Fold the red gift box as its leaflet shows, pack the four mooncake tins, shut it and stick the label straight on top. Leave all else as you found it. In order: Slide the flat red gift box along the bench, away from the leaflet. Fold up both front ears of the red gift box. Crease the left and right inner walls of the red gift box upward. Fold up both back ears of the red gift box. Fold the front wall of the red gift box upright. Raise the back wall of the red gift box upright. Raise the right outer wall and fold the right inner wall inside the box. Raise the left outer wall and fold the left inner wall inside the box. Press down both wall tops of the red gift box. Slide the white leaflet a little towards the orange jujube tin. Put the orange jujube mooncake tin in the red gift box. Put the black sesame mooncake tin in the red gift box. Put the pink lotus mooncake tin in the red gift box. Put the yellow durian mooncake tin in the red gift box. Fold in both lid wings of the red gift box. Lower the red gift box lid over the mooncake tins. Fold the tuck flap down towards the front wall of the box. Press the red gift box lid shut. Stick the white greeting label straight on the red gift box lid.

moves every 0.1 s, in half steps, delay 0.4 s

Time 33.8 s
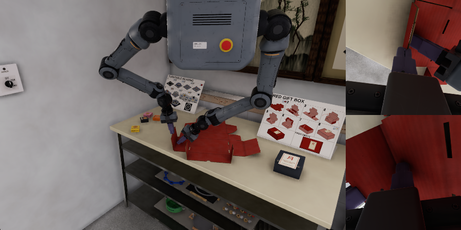C523 R505683564435572523568569476000e605593513 L496665565519598505597483482000e418560545

R512528497 L500486504496500498500e497490512
R512528497 L498486502494500500500
R512530497 L498484500494502502500
R512532495 L498484496492502501500
L496486494492502499500
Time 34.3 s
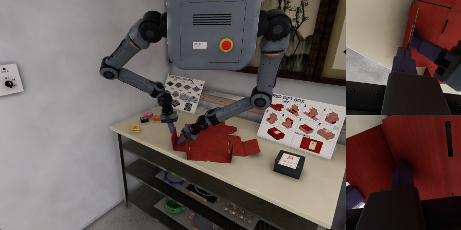C523 R505683565435572523568569476000e604593513 L496665565518598503597482483000e418560546

hold
hold
L496486494
hold
hold
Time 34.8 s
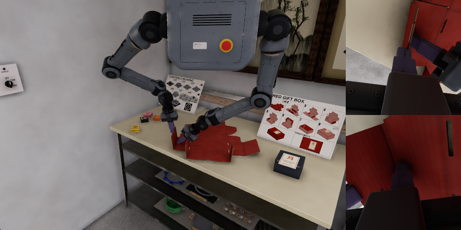C523 R504683565435572524567570475000e604593513 L497665566517598499597483483000e420560549

hold
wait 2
R512530495 L492490495493500508500
R512528495 L486492497495500514500
R512526495 L484494497495500516500
R512524497 L482496499497500516500
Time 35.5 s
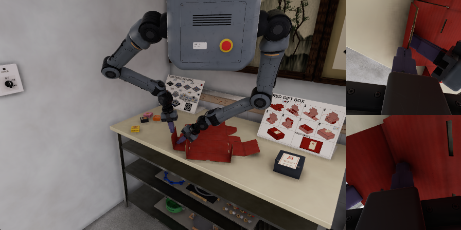C523 R504683565435572524567570475000e604593513 L496665566518598500597483483000e419560548

L480498499497500518500
R512522497498502494500 L480498501497500518500
R514522497
hold
hold
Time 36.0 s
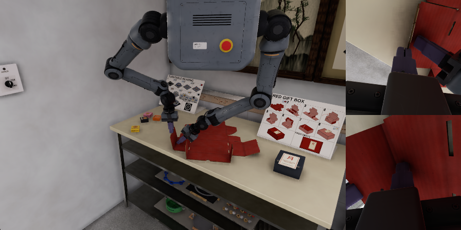C523 R504683565435572524568569475000e604593513 L494665567507600501598493483000e422562550

L486496497496500506500
L480500499497500508500
L478500499
L476500500496500506500
L476500500495500508500
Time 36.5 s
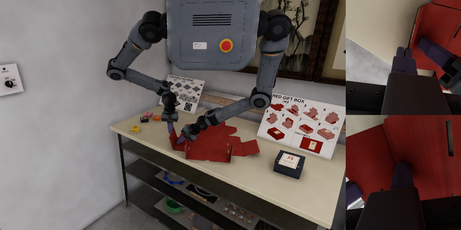C523 R504683565435572524567569475000e604593513 L493666567502600502598498483001e425563552

L476502498
L476502498497500508500
L474502498
L474504498497500508500
L472504500497498510500
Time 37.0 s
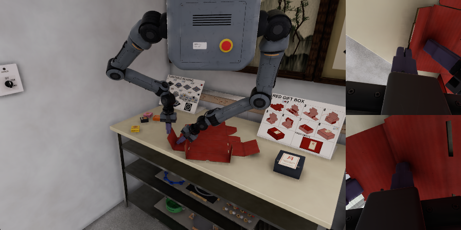C523 R504683565435572524567570475000e604593513 L490667568499600502598501482001e424563551

L472504500
L474504500497500508500
L476502498497500508500
hold
hold
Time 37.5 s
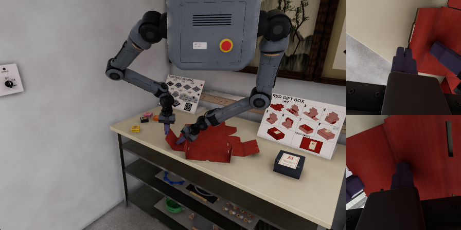C523 R504683565435572524567570475000e603593513 L487669568497600503598504483001e424563551

L478500499491498509500
L474504498487498511500
L474506498485498511500
L474506498483500511500
L474508498483500513500
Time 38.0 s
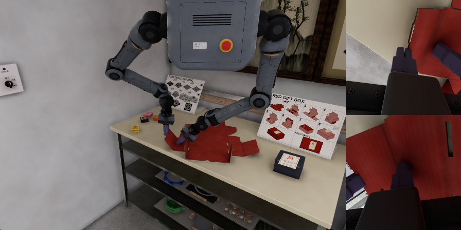C523 R504683565435572524567570475000e603593513 L486670568496600502598504482001e424563551

L474506498485498513500
L476506498493500510500
L476506498506502506500
L476506498512502505500
L476504500512500507500
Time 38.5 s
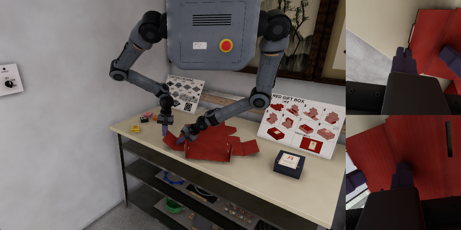C523 R503683565434572524567570475000e603593513 L483672569491599493598508483001e428565553

L478504503514500507500
L478506503518502505500
L478506503518502505500
L478504501516500505500
L480502501512500505500
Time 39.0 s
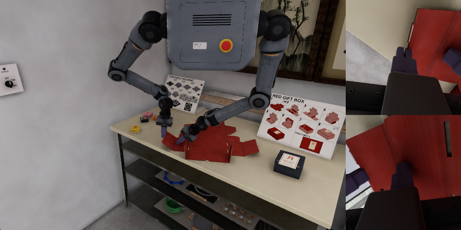C523 R503683565434572524567570475000e603593513 L482674569490600500598510482001e426565552

hold
hold
hold
hold
hold
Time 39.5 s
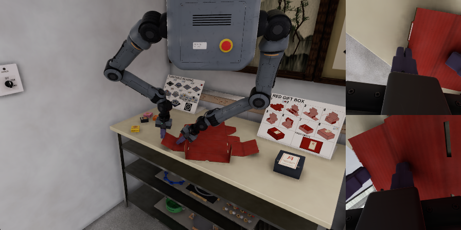C523 R503683565435572524567570475000e603593513 L480675569490599513598512483000e423563548

L502502494
L505502492
L506502494
hold
hold
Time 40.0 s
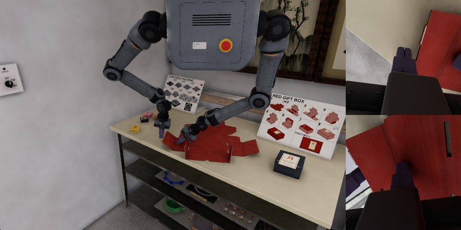C523 R504683565435572524568569475000e604593513 L478675570488598513598514483000e422563548

R516516495
R510502497
R508488499497500492500e510496507
R520472501497498488500e527492512
R538458507497492484500
R566454504494486478500
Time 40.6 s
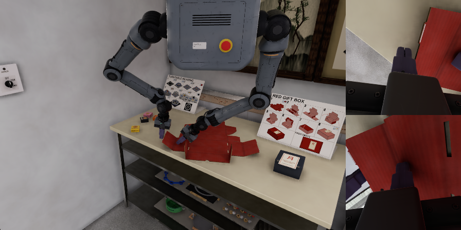C523 R504683565435572524568569475000e604593513 L478675569488598513597514483000e422563548

R588454504492484473500 L502502504
R598456505490484471500 L506500528496500496500
R602462507492486471500e554476528 L512498557493500491500e518496529
R605476511494490474500e550476525 L513496571491500491500
R609492513494494478500e545478515 L515498571491500491500
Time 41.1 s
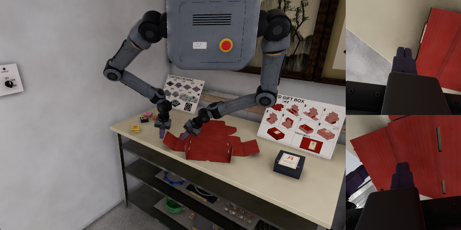C523 R513675566444581518578559477000e613591516 L479675569488598513598514483000e422563548

R609502511493498480500e542480509 L516500565491500491500
R611504514493500480500e542478509 L518498563490500493500
R611504516495500480500 L527502552492500493500
R611504516495500480500 L537506539494500494500
R609506511495500480500 L549514515
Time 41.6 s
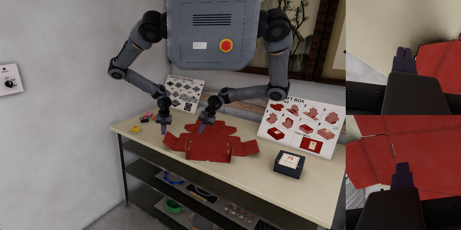C523 R541667568464593508591536483000e628585521 L482675583495600506598507482000e427563555

R609504513495500480500 L560518502
R611504514495500478500 L567522492
R609506513495500480500e531474510 L563520490
R602518509497500484500 L538512495
R596530504499500488500 L512504499
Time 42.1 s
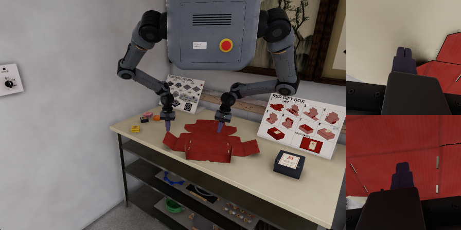C523 R571668572483598504597518481000e639579522 L490676595500600500598500482000e437565561

R582548496498500494500
R571556493
R542536495
R514512499
hold
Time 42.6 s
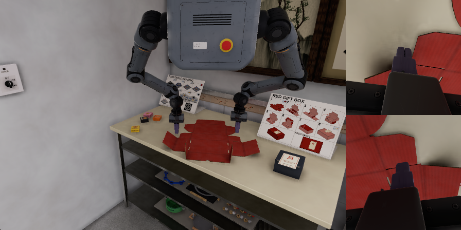C523 R600672575499600501598501481000e647573523 L503680593500600500598500482000e447570563

hold
hold
hold
L498498502
L498498504
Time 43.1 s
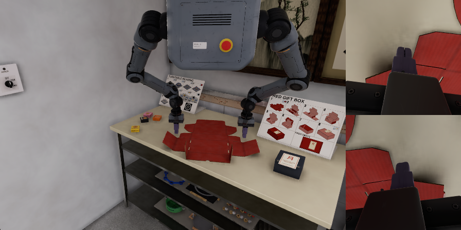C523 R610680574500600500598500481000e649573521 L502680593500600500598500482000e447570563

L498498504
hold
hold
hold
R498518500 L506520498
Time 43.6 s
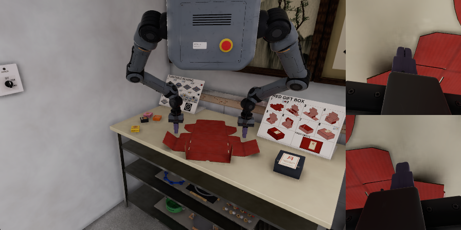C523 R610680574500600500598500481000e649573521 L502680594500600500598500482000e447570563

R496536502500498500500 L512538497
R492530501 L512530495
R490512503 L512512499500498500500
R488502505 L512502499
R488498503 L516502499
R494490502 L514494497
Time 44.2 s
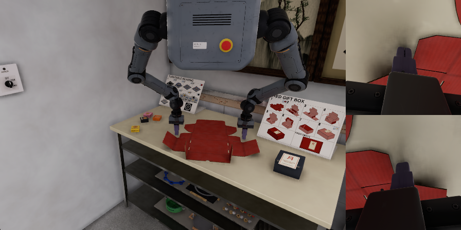C523 R610684574500600500598500481000e647574521 L503684594500600500598500482000e450572562

R496480500 L508482499
R490466503 L512466499
R484454505e514488505 L516454499e487484511
R476450506e509488509 L524450498
R474458506 L526456496
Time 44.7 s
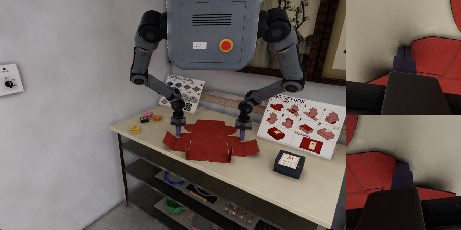C523 R607685575501600500598499482000e645575522 L506685593499600500598501483000e452573562

R500494498 L500492500
R528530494 L472530504
R531554492 L470554502
R514558497 L486558501
R496538500 L502538500
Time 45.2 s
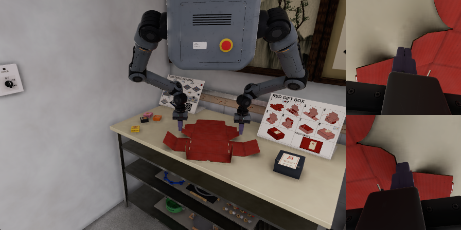C523 R604674575501600500598499482000e648573523 L510674593499600500598501483000e450570565

R486510501 L512510499
R486488505 L514488499
R490476503 L512476499
R480460505 L520460497
R470450506 L532450494
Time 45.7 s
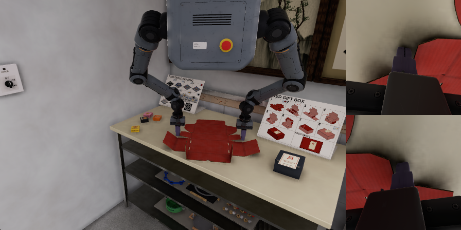C523 R608685574500600500598500482000e645575522 L505685593500600500598500483000e452573562

R455450511 L547448493e511492515
R443456512 L559456490e527496518
R427472515e464508530 L575472487
R421490515e454512533 L581490485500500498500
R425508513501500508500 L575508487499500492500
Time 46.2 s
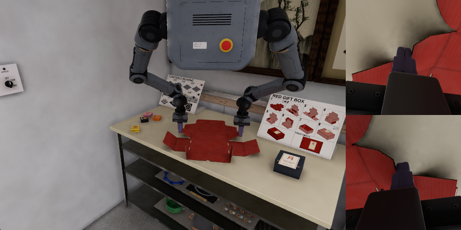C523 R603677575500600500598500482000e646574522 L510678592500600500598500483000e451571563

R433524512503500516500 L565524488497500486500
R447538508503500520500 L553536488495500480500
R461544507505500520500 L539544491495500478500
R472544506505500518500 L526544494497500482500
R482538503503500514500 L520538495499500486500
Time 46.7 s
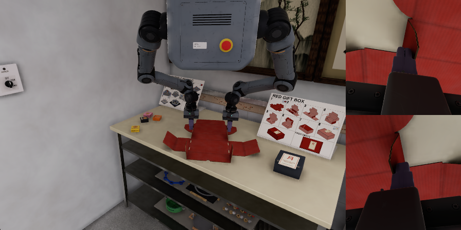C523 R585671579498600501598502482000e637577529 L529672589502600500598498482000e462573566

R490522501501500508500 L510522499
L502508500500500496500
hold
hold
R498462500500500498500 L500464500500500502500
